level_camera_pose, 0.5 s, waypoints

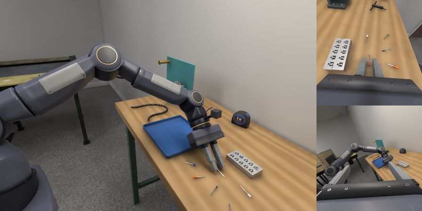R 93 114 41, -16 7 98, 95 29 14, 110. L 187 409 409, 32 68 -66, -90 0 -43, 18. Camera 429, 0 44 90, 100 0 0
R523528260484507598595529514110 L547602352532568434410500457018

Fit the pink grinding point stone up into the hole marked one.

L547603352532568434410500456013
